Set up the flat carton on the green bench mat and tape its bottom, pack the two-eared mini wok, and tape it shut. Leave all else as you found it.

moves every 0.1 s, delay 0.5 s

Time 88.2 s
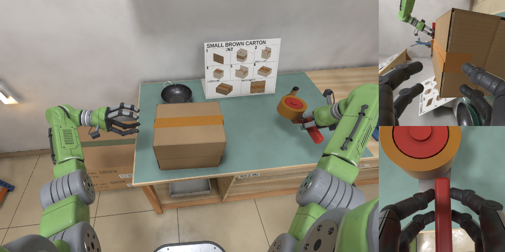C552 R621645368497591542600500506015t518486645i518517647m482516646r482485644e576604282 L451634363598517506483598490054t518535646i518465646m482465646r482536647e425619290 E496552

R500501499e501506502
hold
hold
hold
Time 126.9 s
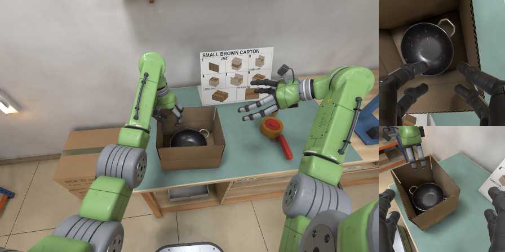C552 R553610366427557537545500589126t519426646i518574647m482574647r482426646e565601278 L481644374517599496403517519040t519528647i518472647m482472647r482528647e460604302 E496552

L477502492487472488500
L476503492487471488500
R499500499 L477502492487472488500
R499502499500499500500e501506504 L479503492487473488500
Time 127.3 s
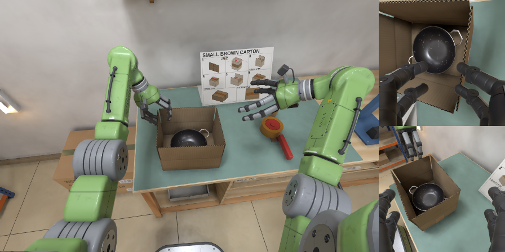C552 R553610366427557537545500589126t519426646i518574647m482574647r482426646e565601278 L473640372538592491408536482040t519528647i518472647m482472647r482528647e451597302 E496552

R498508500500497501500e503510506 L481505492486474489500
R497525503501492502500e502506505 L485511493485477488500e487515493
R495542506501487503500e502499505 L490516495484481488500e488519498
R493555507501484504500e502496508 L495522496483484487500e489519502
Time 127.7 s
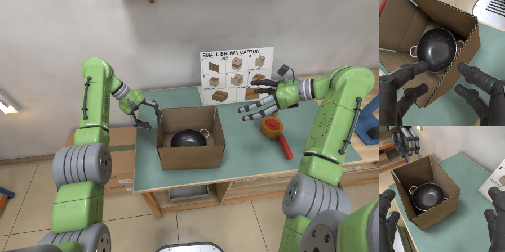C552 R553610366427557537545500589126t519426646i518574647m482574647r482426646e565601278 L464641369556582493432542441040t519528647i518472647m482472647r482528647e442596298 E496552

R493559508501482504500e503496511 L497523496484485487500e490516502
R493561509500481504500 L497524496484486487500
R493561509500481504500 L496524495484486488500
R491557508501483503500 L498522496485486488500
